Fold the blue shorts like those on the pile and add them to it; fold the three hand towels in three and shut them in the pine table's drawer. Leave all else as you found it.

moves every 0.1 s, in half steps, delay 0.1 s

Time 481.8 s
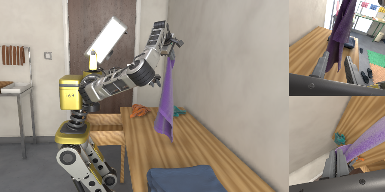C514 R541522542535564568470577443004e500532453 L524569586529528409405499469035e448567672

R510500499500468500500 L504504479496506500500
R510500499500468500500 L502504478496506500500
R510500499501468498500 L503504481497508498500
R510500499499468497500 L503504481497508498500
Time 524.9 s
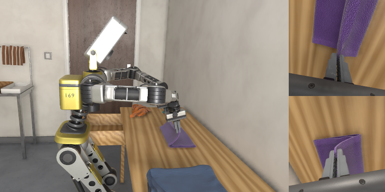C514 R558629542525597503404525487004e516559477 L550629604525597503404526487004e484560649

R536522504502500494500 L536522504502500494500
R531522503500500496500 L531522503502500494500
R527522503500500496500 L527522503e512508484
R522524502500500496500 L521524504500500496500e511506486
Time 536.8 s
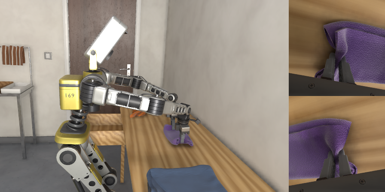C514 R564644550505598517515516402010e516572488 L558644598508599485512484402010e490574637

R489460495500508500500 L502460497501510498500
R486454496500510500500 L500454496501512498500
R485454493500512500500 L502454497501512498500
R485454493498512499500 L502456497500512500500
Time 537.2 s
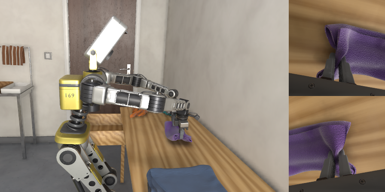C514 R561636550506598517509516402010e517567483 L558636597508598485506484401010e490570638

R485454493498510499500 L503454495500512500500
R484454495500510500500 L503454495501512498500
R485458493500512500500 L503458495501510498500e504476498
R490474496 L502474497e500480500
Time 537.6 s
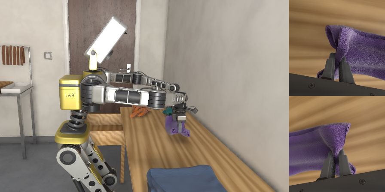C514 R558626548508598516501516401010e516561478 L559626596508598484498485401010e491565638

L500490500500504500500
hold
hold
hold
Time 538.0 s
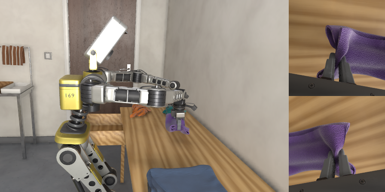C514 R557624548508598515500516401010e516560478 L559624596507598484496485401010e491564638

hold
L500502500
hold
R500500500500502500500
R489498498498510499500 L499498494500508500500
R468492494498520499500 L498492485501520498500
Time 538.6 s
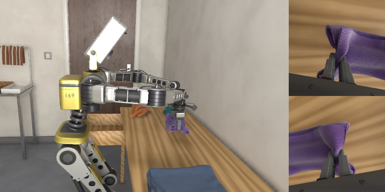C514 R557624548509598515499516401010e516560477 L559624596507598484496485401010e491564638

R454488490498528499500 L496488476503528499500
R451488488499532502500 L496488473503530499500
R450490489499532502500 L496488476501530498500
R450490492497530501500 L498488477501530498500
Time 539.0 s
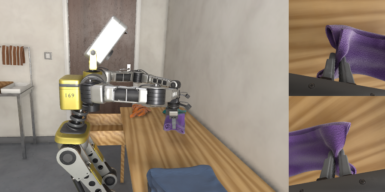C514 R548622546512599512479515403010e515557472 L558622591505599485477486404010e493563635

R449490491497530501500 L496488476501532498500
R450490489499532502500 L494488475503532499500
R449488491499532502500e495478490 L496488476503530499500
R449488491499532502500e496478495 L496488476501530498500
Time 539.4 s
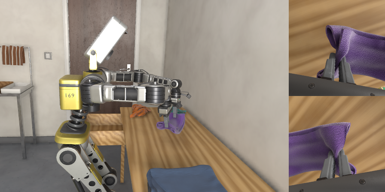C514 R535619544514599508456513411009e514553469 L557619585502599485453488412010e495563631

R452492500497532501500e501488503 L496492483500530500500
R457496523497530501500e508494529 L493496493501528498500
R459498538499530502500 L491500504501528498500
R460498541499530502500 L489498510501528498500
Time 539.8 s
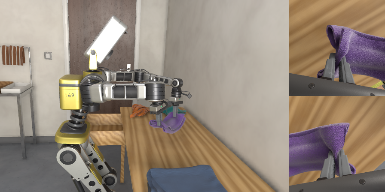C514 R526618547515599503437512423009e515551474 L556618583500599486436489424010e495562630

R461496539499528502500 L490496505501528498500
R461498539499528502500 L491498504501528498500
R461498542499530502500 L491498506499530497500
R460498541497530501500 L490498508499528497500e495494511
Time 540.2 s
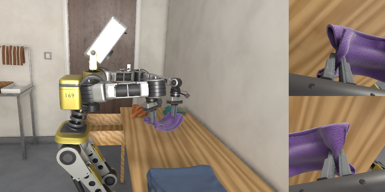C514 R518617555514599499424511435009e516551486 L554617584499599486423490437010e494562632

R460498541497528501500 L490498505501528498500e498490506
R461498539499528502500 L491498504501528498500
R469498530499522502500 L493498503500522500500
R486498515500512500500 L496498502500512500500
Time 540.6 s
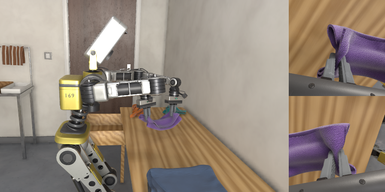C514 R509617564513599495412509453009e516550497 L552617586497599487412491454010e494561633

hold
L500500500
hold
hold
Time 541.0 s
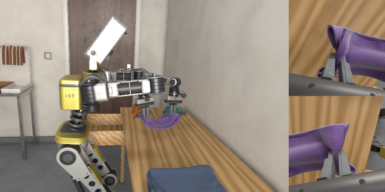C514 R509617564513599495412509454009e516550497 L552617586497599487411491455010e494561633

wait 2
B500500503
B500500510
B500500518
B500500527
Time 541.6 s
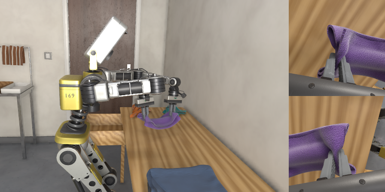C514 R508617566513599495413509452009e517550500 L551617588497599487412491454010e491561635

L499500502 B500500535
R499500502 B500500543
B500500549
L501500503500498500500 B500500556
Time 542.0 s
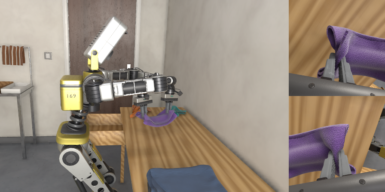C514 R505617575513599497418509443009e522550512 L545617603499599487417491445010e479561643

R500500500500498500500 B500500562
B500500567
B500500572
R497500501500498500500 L500500500500498500500 B500500576
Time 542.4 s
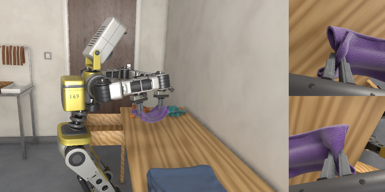C514 R498617591514599499430509429009e526550533 L531617625501599487429491430010e458561653

B500500579
B500500581
R500500500500498500500 L498498499500498500500 B500500582
B500500583
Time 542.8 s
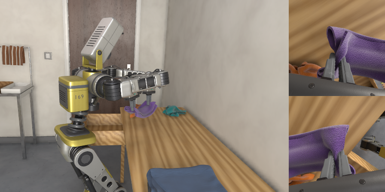C514 R484617607514599502450509414009e526550558 L509617649504599487449491415009e430561658

L499500502 B500500583
B500500581
L500500500 B500500579
B500500576
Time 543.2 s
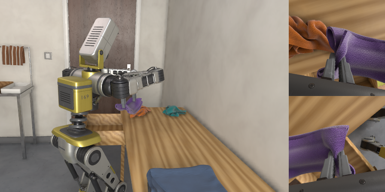C514 R466617621513599506473509404009e519550583 L480617667508599489471491405009e402561657

B500500573
B500500568
B500500563
B500500557
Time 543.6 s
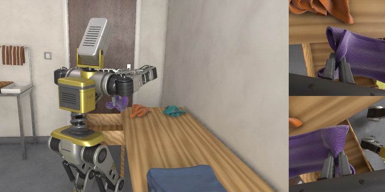C514 R449617628511599508494509401009e509550602 L452617676510599491492491401009e379561650

L502500501 B500500551
B500500544
R503500499 B500500536
L501500498 B500500528
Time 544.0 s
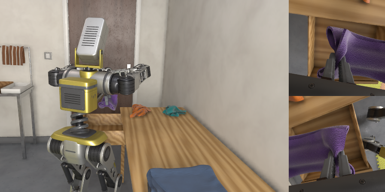C514 R436617631510599510509509401009e500550613 L432617679511599492507491401009e365561643

L503500499 B500500520
B500500512
hold
hold
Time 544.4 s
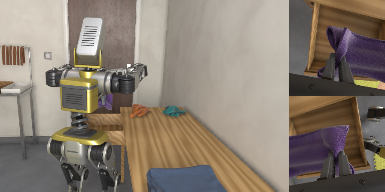C514 R432617632509599510514509401009e497550617 L425617679512599493512491401009e361561641

B500500500
hold
hold
R502520501 L500520500
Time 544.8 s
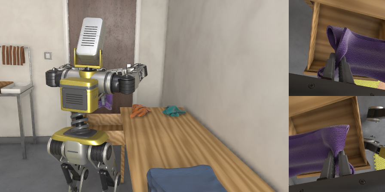C514 R432617632509599510514509401009e497550616 L425617679511599493512491401009e361561641

R503548502500498500500 L502546501
R503564502 L502564504500498500500
R504566500 L502568504
R504566500500496500500 L503566502
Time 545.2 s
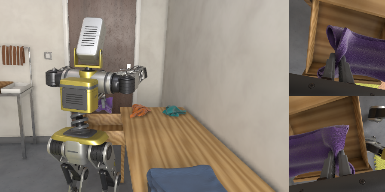C514 R432627632509599510514509401009e497557617 L426627680511599493513491401009e362567641

R504566500 L503566502
R503564502 L503566502500496500500
R504564500 L502566501e514526497
R504566500 L502564501
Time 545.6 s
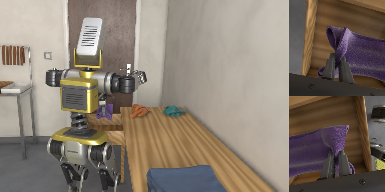C514 R433642632509599510515509402009e496565617 L426642680511599492514491401009e365574640

R504566500500496500500 L502564504
R502560501 L501562503
R500554500499498502500 L499554502503498499500
R497550501 L497550501
